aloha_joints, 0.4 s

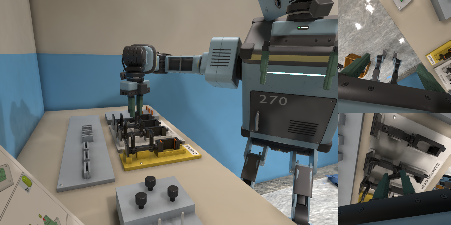R joints -40 81 79 120 91 -97 117, 350 -500 81, 0 0 -100, -100 10 0, 27. L joints 147 12 -86 94 116 -97 84, 432 -4 250, 0 0 -100, 0 -100 0, 110. Torso joints 342. Base. Camera 969 -13 300, -84 -47 -27, -49 87 2
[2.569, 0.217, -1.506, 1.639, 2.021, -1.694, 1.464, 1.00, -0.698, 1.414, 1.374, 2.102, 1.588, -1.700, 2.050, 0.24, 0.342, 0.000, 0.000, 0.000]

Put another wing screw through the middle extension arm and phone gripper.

[2.567, 0.217, -1.507, 1.640, 2.020, -1.692, 1.464, 1.00, -0.722, 1.414, 1.390, 2.098, 1.588, -1.693, 2.830, 0.34, 0.343, 0.000, 0.000, 0.000]
